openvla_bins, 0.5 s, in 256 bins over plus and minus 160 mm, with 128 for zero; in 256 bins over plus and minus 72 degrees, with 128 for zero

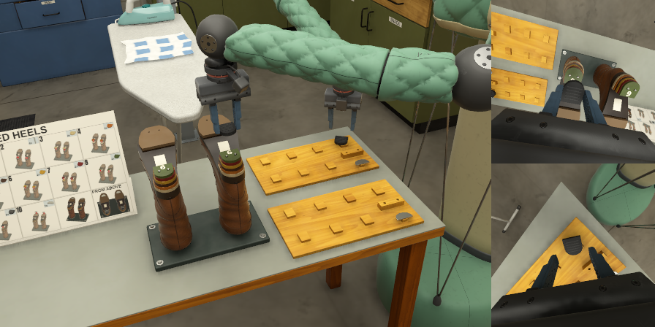R 311 -124 1564, 7 82 57, 96 11 -27, 58. L -43 -87 1101, 7 82 56, -95 22 -21, 38. Base. Camera 886, -7 -82 -57

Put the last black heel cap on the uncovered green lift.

129 148 142 128 129 128 134 132 155 141 128 129 128 66 128 128 128
